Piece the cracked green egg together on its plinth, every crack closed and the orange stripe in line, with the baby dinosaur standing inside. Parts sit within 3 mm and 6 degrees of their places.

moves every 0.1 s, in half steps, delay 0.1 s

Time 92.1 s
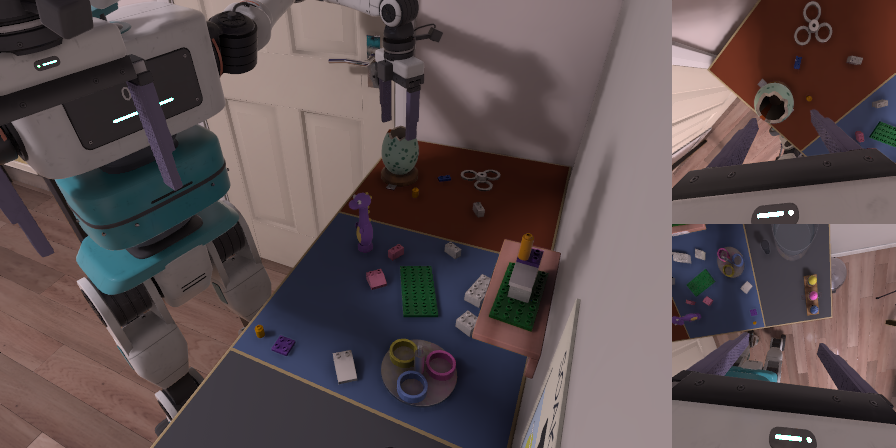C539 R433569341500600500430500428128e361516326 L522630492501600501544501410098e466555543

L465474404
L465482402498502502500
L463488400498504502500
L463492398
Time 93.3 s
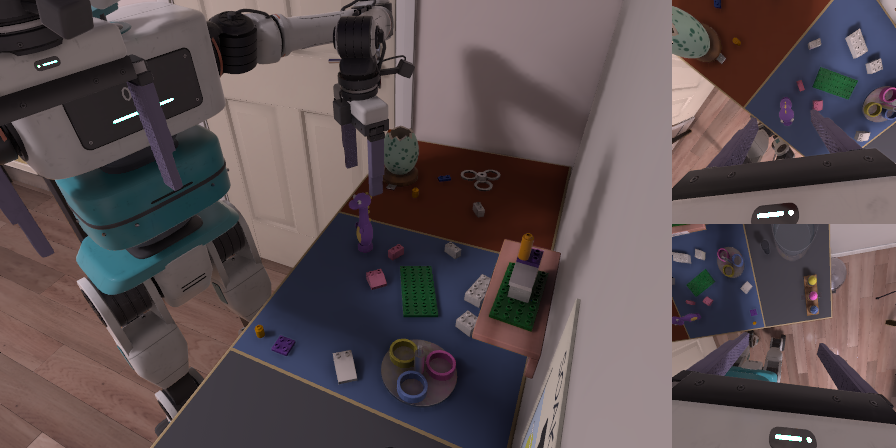C539 R434569340500600500430500428128e361516326 L499625433500600501540501408098e509572507

L498502498498500500500
hold
hold
hold
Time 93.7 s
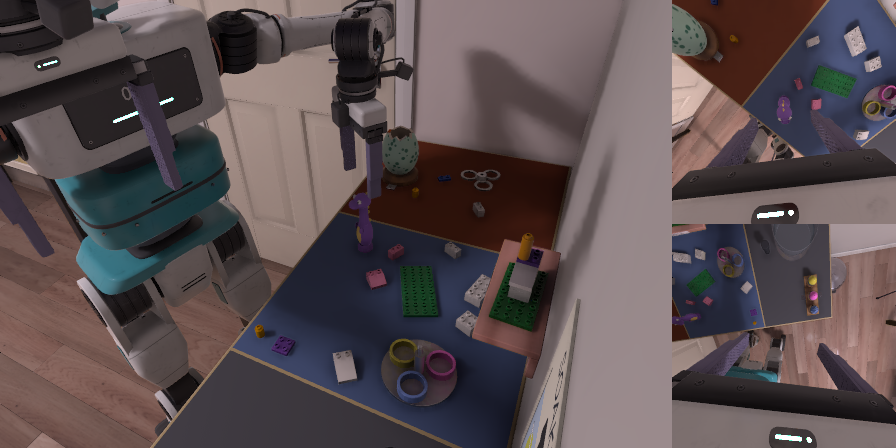C539 R434569341500600500430500428128e361516326 L499625433500600500540500408098e510572505

L500526500500500500462
L500550500
L500554500
L500544500
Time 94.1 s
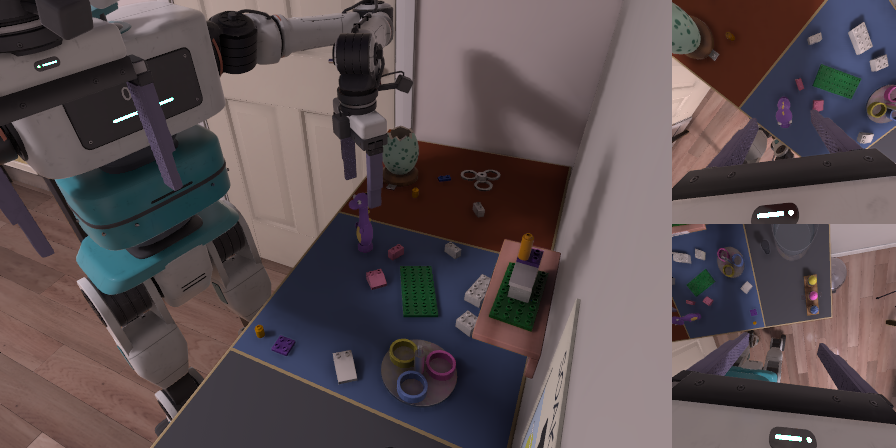C539 R434569340500600500430500428128e361516326 L499632433500600500540500408096e510573506

L500530500
L502518500
L502508502
hold
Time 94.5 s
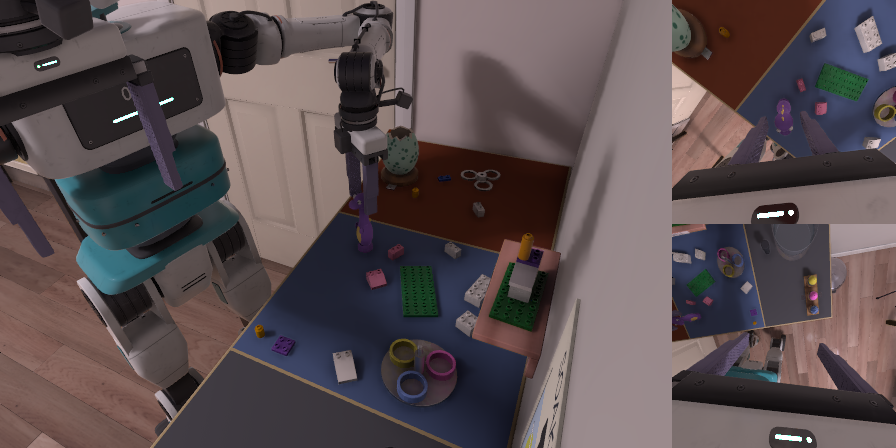C539 R434569340500600500430500428128e361516326 L499639432500600500540500408060e509575507

L498500500
hold
L500500500500500500471
hold
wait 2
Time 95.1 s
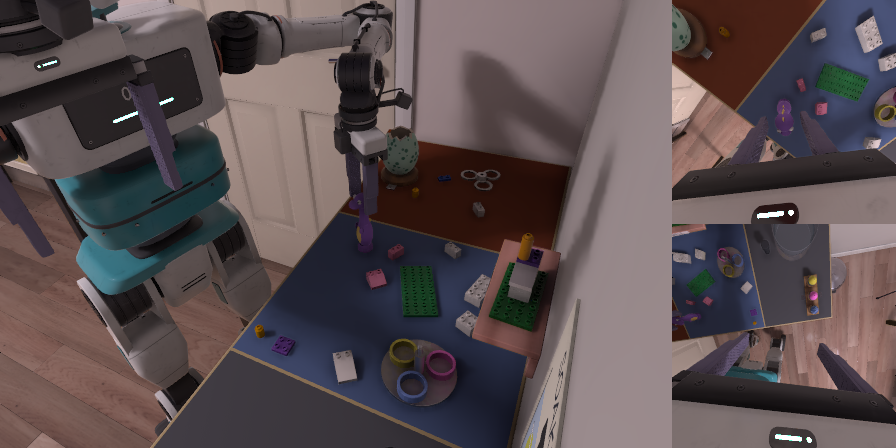C539 R434569340500600500430500428128e361516326 L499639433500600500540500408060e509575507

hold
hold
L500496500
L503480506
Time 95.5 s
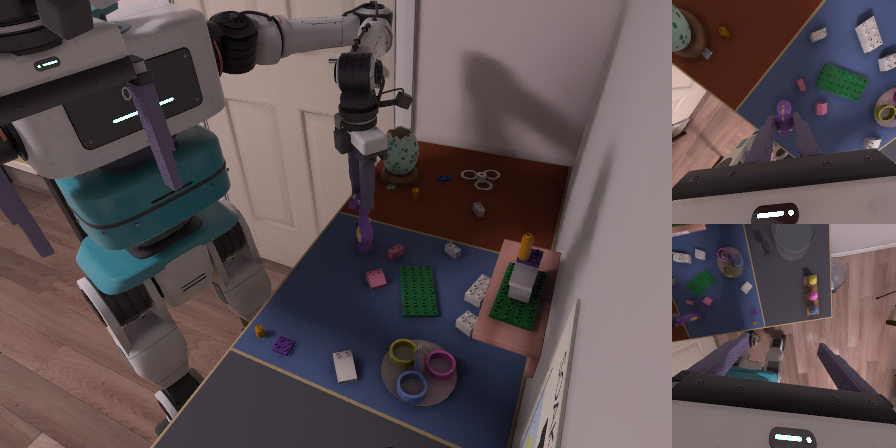C539 R434569340500600500430500428128e361516326 L499639433500600500540500408033e509575507

L506460513500502500500
L513440532500510500500
L520428552500520500500
L522430567500526500500
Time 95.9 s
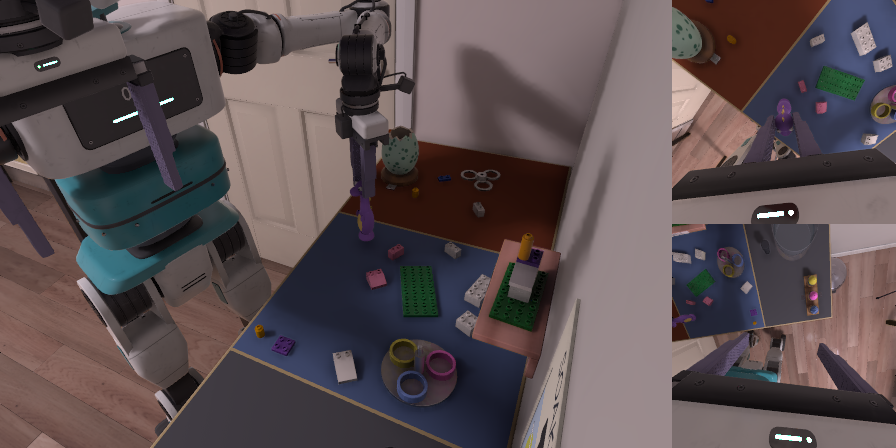C539 R434569340500600500430500428128e361516326 L501628438500600500535500406033e505570514

L520438578500530500500
L519446586500532500500
L518452592502534500500e427476569
L516456593502536500500e424484562
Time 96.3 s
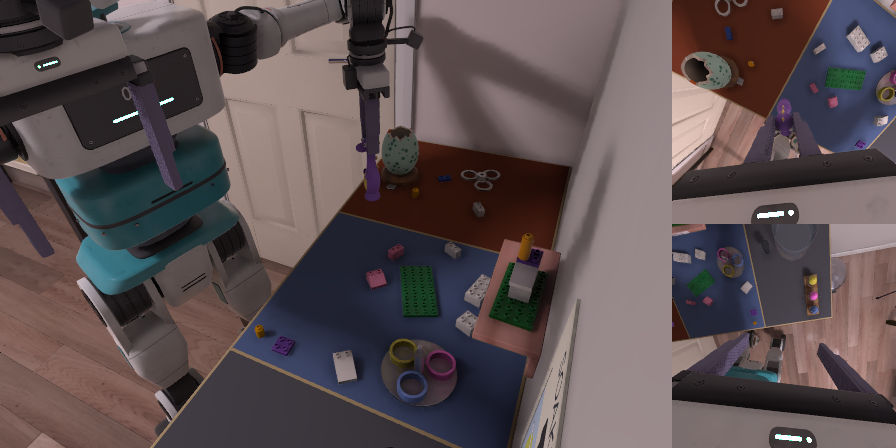C539 R434569340500600500430500428128e361516326 L505616453500600499515499401033e494564527

L516456593502536500500e427490551
L522454592502536500500e430486543
L527454589502536502500e433474536
L535460588502534502500e441460523
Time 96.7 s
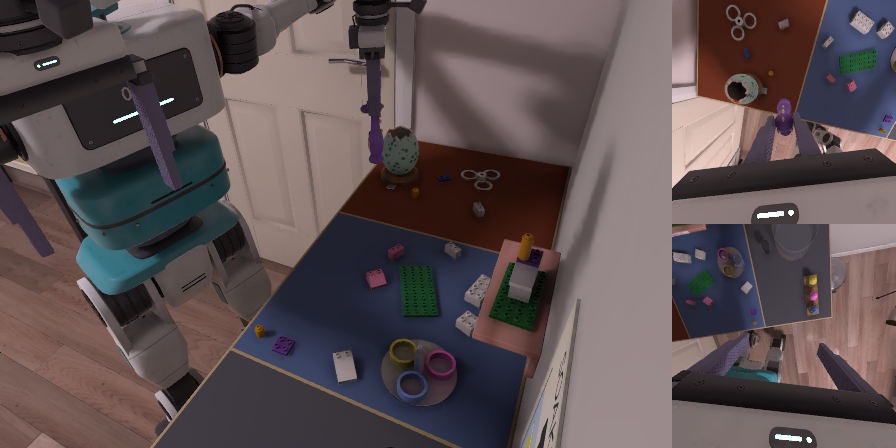C539 R434569341500600500430500428128e361516326 L509604477500600499485499401033e473559541

L545470584502532500500e444452516
L552490579502530498500e455448507
L555504569502526498500e474460500
L546512550502518500500e492482499
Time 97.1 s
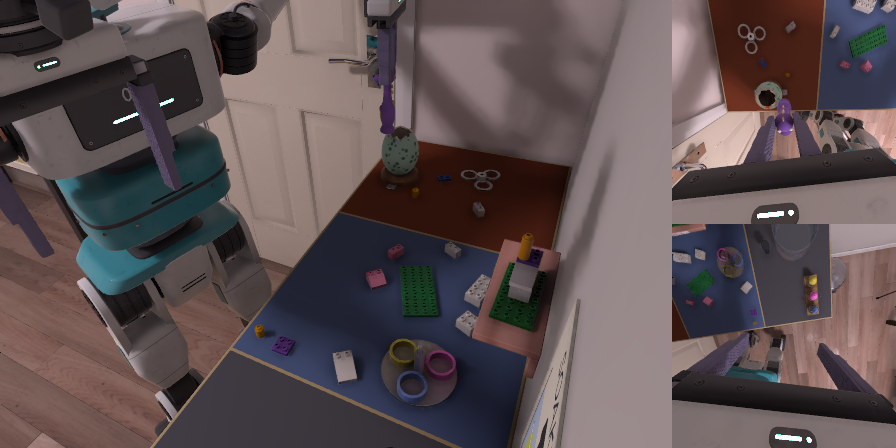C539 R433569340500600500430500428128e361516326 L518599493499600499464499407033e464551543

L533514530502512500500
L518508513
hold
hold
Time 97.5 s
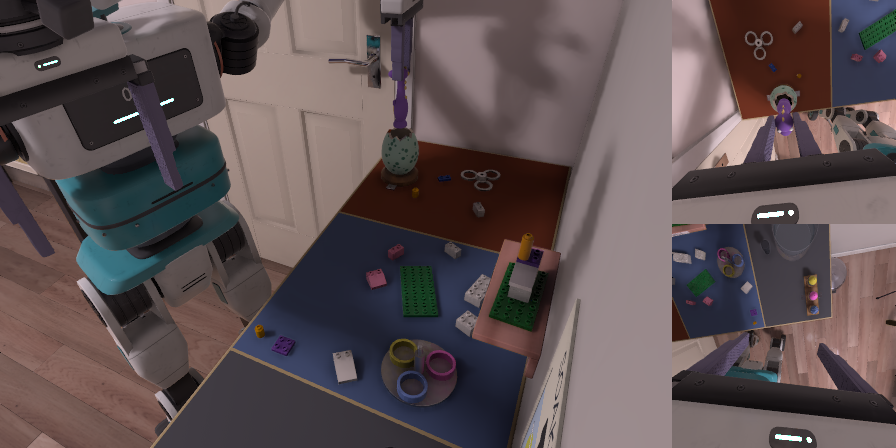C539 R434569341500600500430500428128e361516326 L525601501499600500455499411033e464549542

hold
hold
L500518500500502498500
L500538500
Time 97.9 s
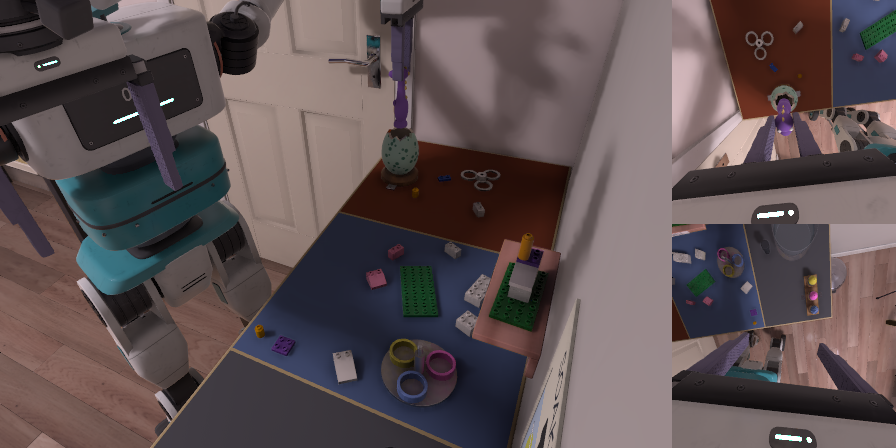C539 R434569340500600500430500428128e361516326 L525602501500600500455500411033e463549542

L500554500
L500564500
L500568498
L500568500
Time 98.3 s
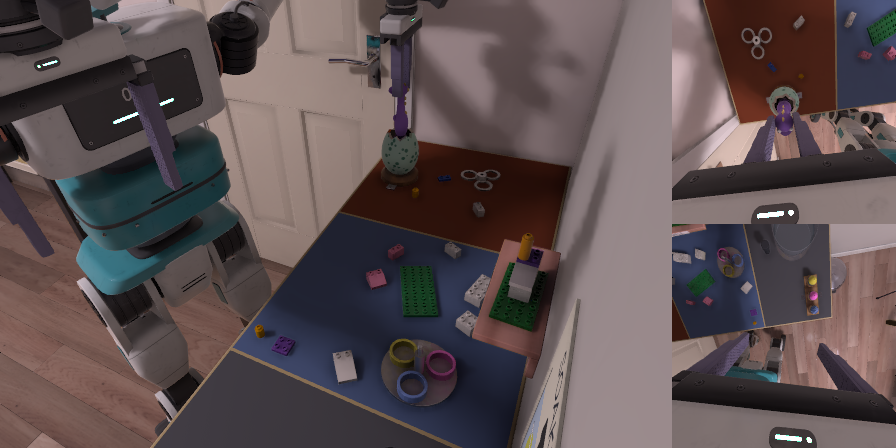C539 R434569340500600500430500428128e361516326 L525613501500600500454500411033e462549543

L500564500
L500558500
L500546500
L500532500
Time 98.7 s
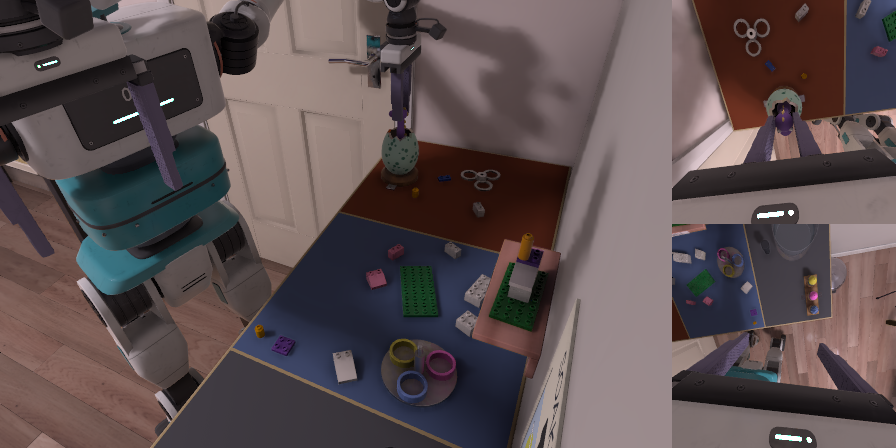C539 R434569340500600500430500428128e361516326 L525628501500600500455500411033e463550543

L500520500
L500512500
Le500508502
hold
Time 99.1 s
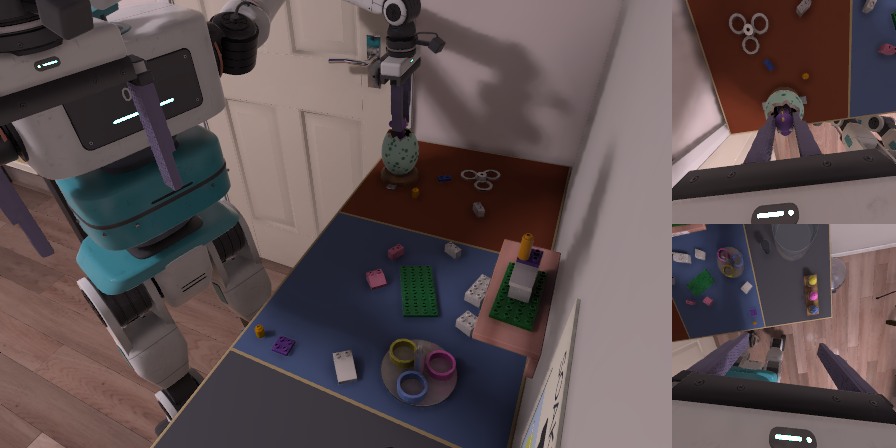C539 R434569340500600500430500428128e361516326 L525633501500600500455500411033e464550543

hold
L500500500500500500527
hold
hold
hold
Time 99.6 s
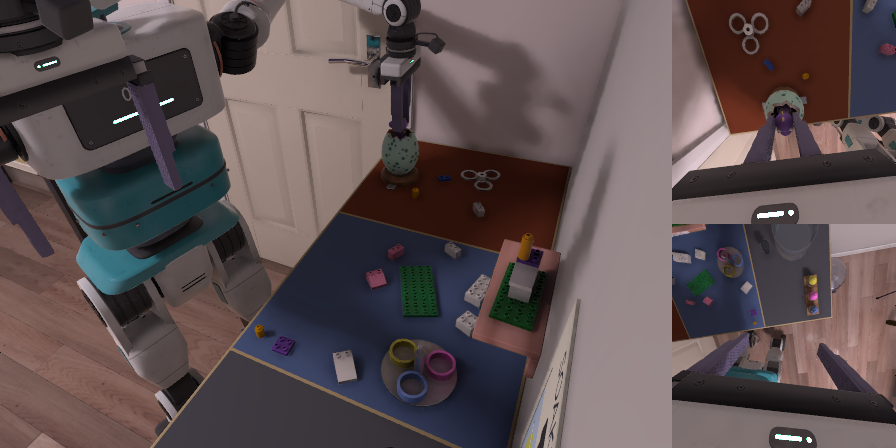C539 R434569340500600500430500428128e361516326 L525633501500600500455500411037e464551543

hold
hold
L500496500
L500478500
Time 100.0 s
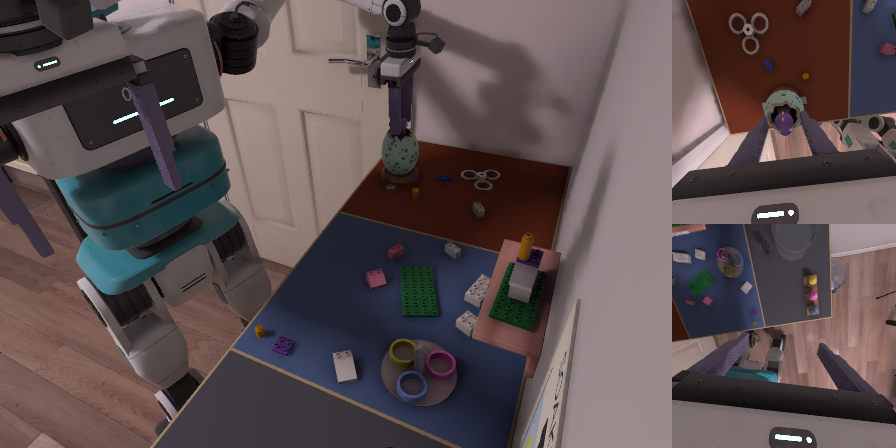C539 R434569340500600500430500428128e361516326 L525633501500600500455500411060e464551543

L500456498
L500434498
L500422500
L500434500
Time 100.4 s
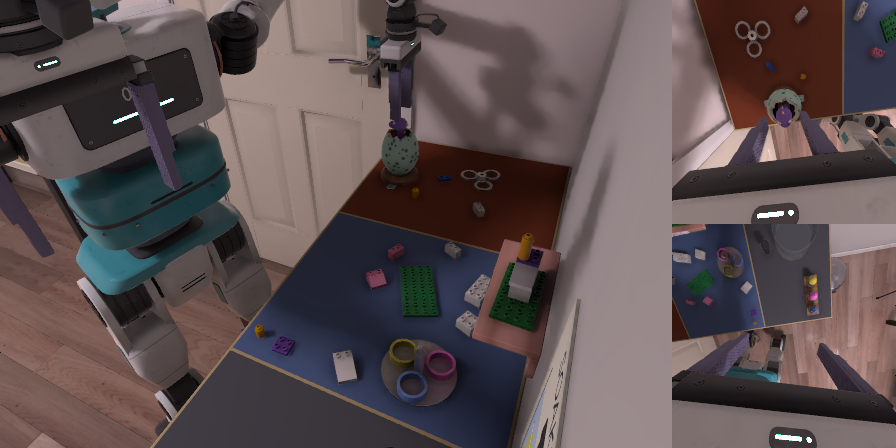C539 R434569340500600500430500428128e361516326 L525621501501600500455500411060e463550543

L500456500
L500478500
hold
hold
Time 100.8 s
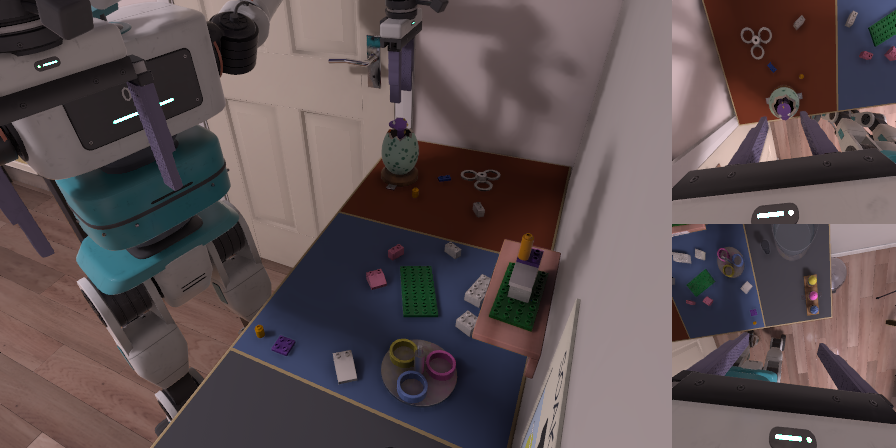C539 R434569340500600500430500428128e361516326 L525613501501600500455500411060e462549543

hold
hold
hold
hold
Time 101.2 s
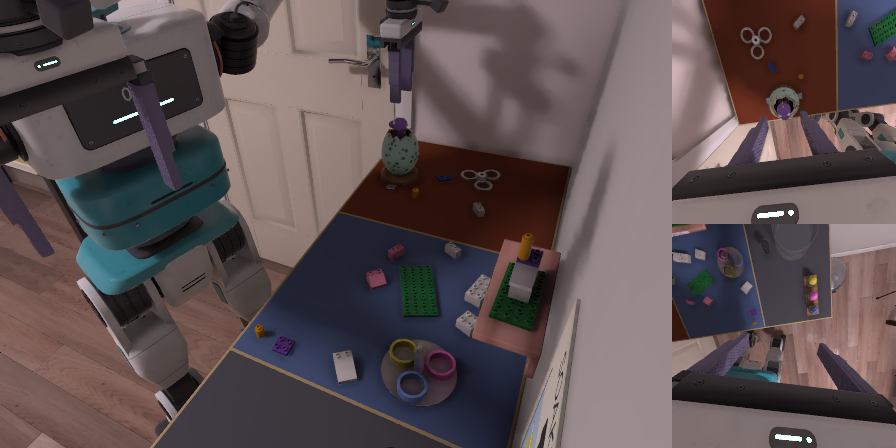C539 R434569340500600500430500428128e361516326 L525613501500600500455500411060e462549543

hold
hold
hold
hold
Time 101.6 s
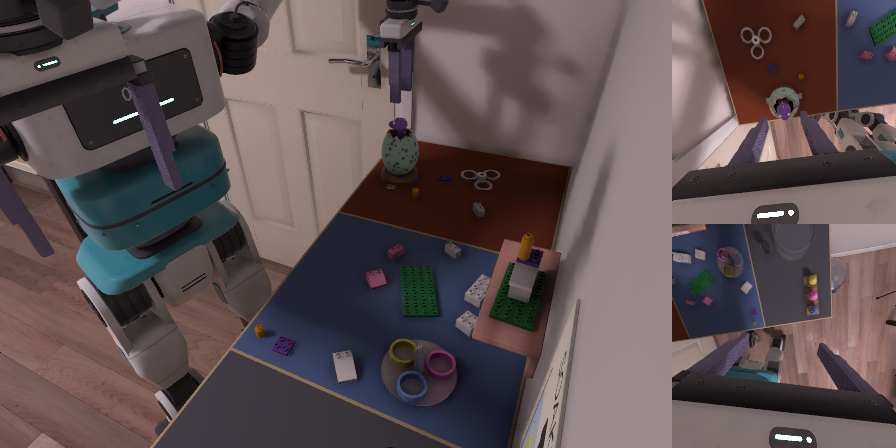C539 R434569340500600500430500428128e361516326 L525613501500600500455500411060e462549543

done
